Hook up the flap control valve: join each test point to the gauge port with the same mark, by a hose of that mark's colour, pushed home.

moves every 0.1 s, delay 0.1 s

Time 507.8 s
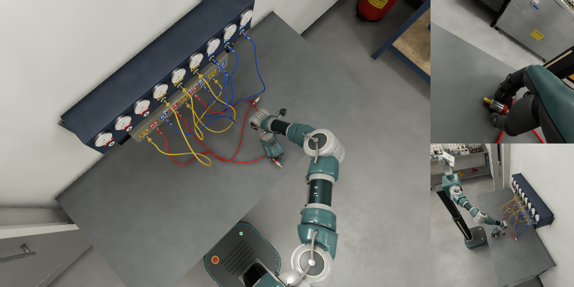C577 R568827316506600499557496418024t516528624i524566625m506566625r490540566l478539560e586721295

R500507498
Rt498499500
hold
Rt497497501
hold
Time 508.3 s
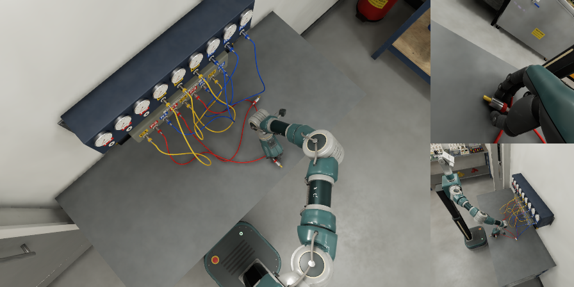C577 R567827317505600500557497418022t517530624i524566625m506566625r490540566l478539560e585722295

Rt498501501i500495500m500496500
hold
Rt498502500i500495500m500496500
R502506496t498502500i500495500m500496500
Rt498502500i500495500m500496500
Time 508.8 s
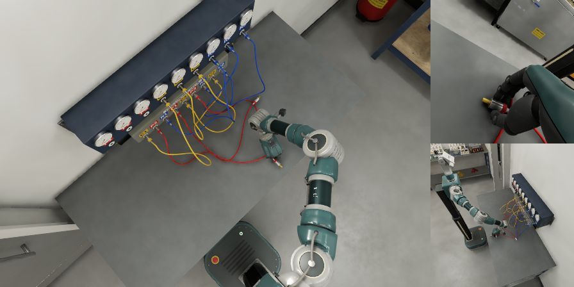C577 R567827317505600500557497418016t517531624i524561625m506562625r490540566l478539560e585722295

Ri500495500m500496500
Rt498499500i500499500m499500500
Rt499509498i499495498m500496498r500500499l501500499
Rt501520494i498491496m500492496r500500497l501500497
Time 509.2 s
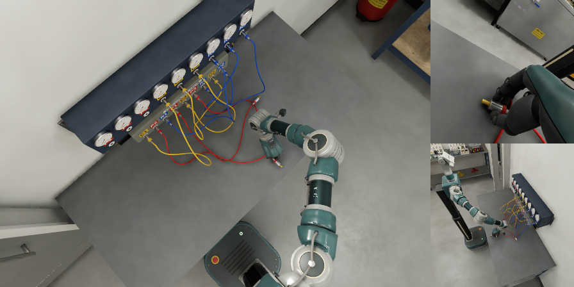C577 R567827317505600500557497418013t516530624i524557625m506560625r490540566l479539559e585722295

Rt502527490i497487494m500488494
R502502496r500500497
R502495495t501527490m499489495r500500497l501500498
R499485495i498487495l501500498
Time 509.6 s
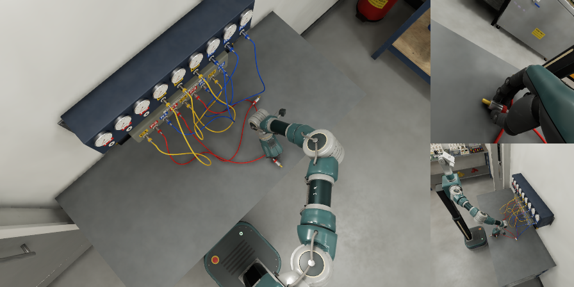C577 R567827317505600500557497418010t517532624i523557625m507558624r490540563l479539557e585722295

R492474496r500500497l500500498
R482466494500499500500r500500497l500500498e504481502
R471461491501497501500
R463459490503494502500r500501497l500501498
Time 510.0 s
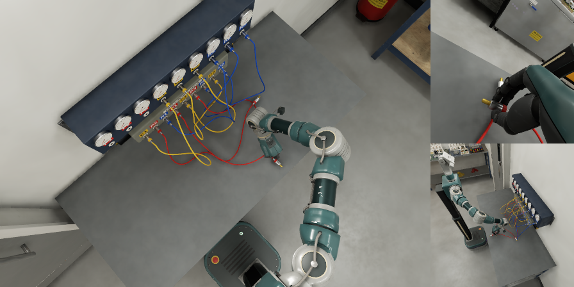C577 R563817315505600500558497419010t516532624i524557625m507558624r490540560l479540554e588717295

R459461489504489503500
R457463488506484504500
R456464488507480506500r500501499l500501499
R456465488507477507500
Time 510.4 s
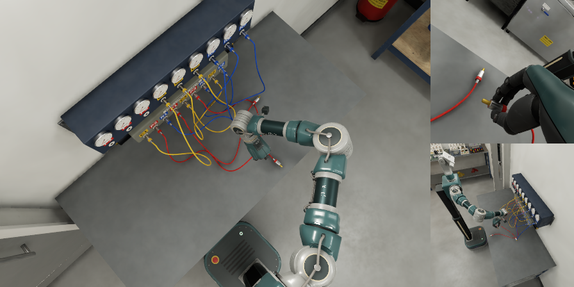C577 R546802311500600507571505430010t516532624i524557625m507558624r490541557l479540552e588709296

R456466488507475508500
R456468488507474510500t502525489r499501499l500501499e488484504
R456469489506473511500e490485502
R456469490505473512500e491486502
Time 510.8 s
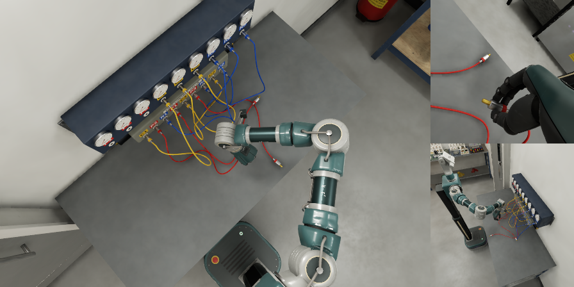C577 R528788308484598514589521459010t517532624i524557625m507558624r490542556l478542551e584704297

R456470490504473512500
R456471490503472513500
R455471491501472513500
R455471492500472513500
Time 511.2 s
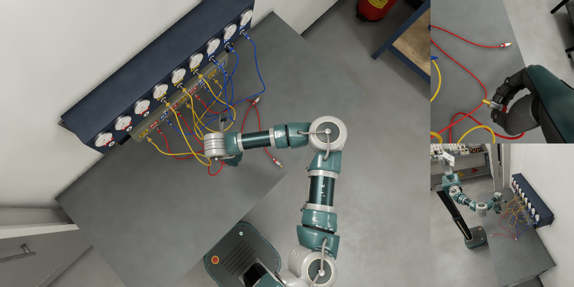C577 R509776304463593508593537496010t517532623i524557625m507558624r490542556l478542551e580699298

R453472492499472513500
R452472493498473512500
R451472493497475512500
R451473494496477511500t503525490r500501500
